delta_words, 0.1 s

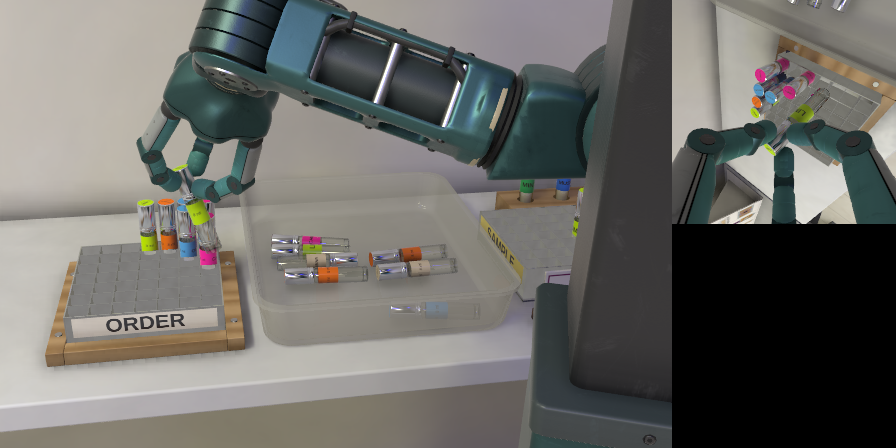R -131 282 694, -35 85 40, -12 38 -92, 14, tips 0 -16 152, 10 6 151, -15 9 152. Base. Camera 427, 0 43 90, 100 -1 0

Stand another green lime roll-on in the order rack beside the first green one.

R left 17 down 4 away 5 tipaway 3 cw 4 tipleft 8 close 14t500505498i499499500m505497498
